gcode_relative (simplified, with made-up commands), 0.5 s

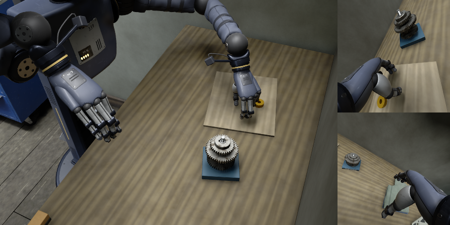R 462 -275 1149, 0 0 -100, 100 0 0, 96, tips 15 -12 123, 21 106 124, 4 106 125, -13 107 122, -28 104 102. L 591 207 846, 0 0 -100, -81 59 0, 49, tips 15 -15 124, 24 -78 126, 6 -79 126, -10 -40 66, -22 -39 59. Base. Camera 917 -568 1683, -45 53 -72, 80 60 -5

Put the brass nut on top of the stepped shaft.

T2 G91 G1 X17.1 Y52.3 Z0.3 A0.0 B0.0 C14.6 S48.8
